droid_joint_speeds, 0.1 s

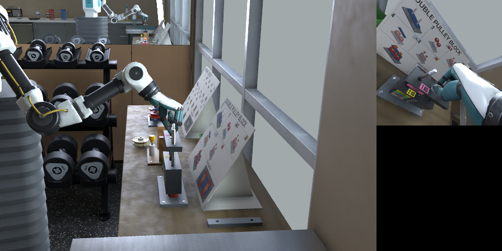R joints 23 29 96 10 -80 12, 536 -451 213, 3 -19 -98, 96 -26 8, 0, tips 17 44 123, 18 49 123, 7 45 63, -10 42 56, -22 41 51. Torso joints 447. Base. Camera 79 -1732 661, 35 89 -30, 93 -36 2

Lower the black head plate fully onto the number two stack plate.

[0.01, -0.01, 0.04, -0.01, -0.05, 0.00, 1.00, 0.000, 0.000, 0.000, 0.000, 0.000, 0.000, 0.000, 0.000, 0.000, 0.000, 0.000, 0.000, 0.000, 0.000, 0.000, 0.000, 0.000, 0.000, 0.00]
